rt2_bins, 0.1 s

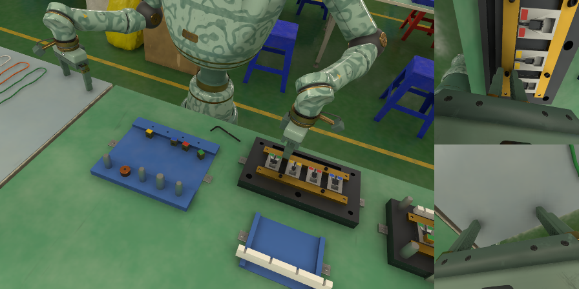R 359 -310 14, 0 0 -100, 0 -100 0, 110. L 201 412 57, 1 0 -100, 99 11 1, 15. Base. Camera 794 529 644, -59 -35 -73, -60 80 11

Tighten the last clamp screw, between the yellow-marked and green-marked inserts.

0 128 128 128 128 128 128 0 128 128 128 128 128 128 221 128 128 128
